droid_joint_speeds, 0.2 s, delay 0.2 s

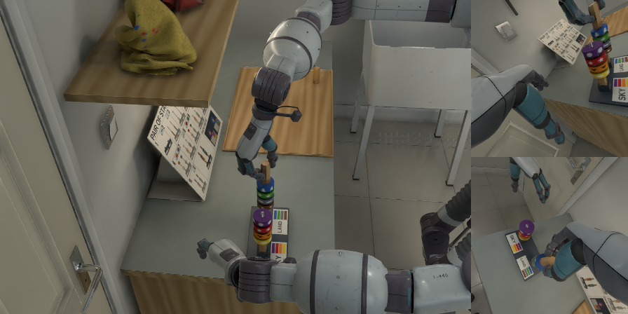R joints 105 10 -95 83 79 -71 40, 686 193 241, -28 -20 -94, 76 56 -34, 23, tips 21 37 153, 33 80 154, 9 80 155. L joints 65 64 -55 74 119 -48 -61, 765 486 145, 17 -18 -97, -67 70 -25, 119, tips 22 14 152, 30 -130 154, 6 -130 154. Torso joints 527. Base. Camera 601 1229 1225, 12 -73 -67, -99 -12 -4

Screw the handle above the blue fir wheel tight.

[0.04, -0.09, -0.05, 0.02, -0.07, -0.54, 2.01, 0.94, 0.000, 0.000, 0.000, 0.000, 0.000, 0.000, 0.000, 0.000, 0.000, 0.00, 0.00, 0.00, 0.00, 0.00, 0.00, 0.00, 0.00, 0.000, 0.000, 0.000, 0.000, 0.000, 0.000, 0.000, 0.000, 0.000, -0.001, 0.000, 0.000, 0.00]
